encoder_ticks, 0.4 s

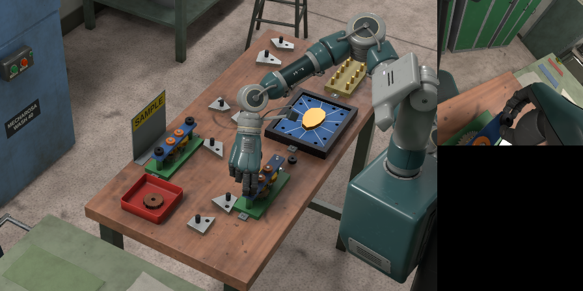R joints 114 29 -120 104 -33 54 103, 409 31 89, -2 1 -100, -56 83 2, 18, tips 16 31 124, 24 63 125, 6 63 125, -10 43 56, -22 42 51. Torso joints 640. Base. Camera -361 1112 1347, 48 -59 -65, -76 -65 3
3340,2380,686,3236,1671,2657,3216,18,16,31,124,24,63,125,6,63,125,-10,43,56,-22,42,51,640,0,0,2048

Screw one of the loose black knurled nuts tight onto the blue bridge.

3298,2318,729,3150,1674,2831,3029,22,16,29,124,24,66,125,6,66,125,-10,43,56,-21,42,51,640,0,0,2048
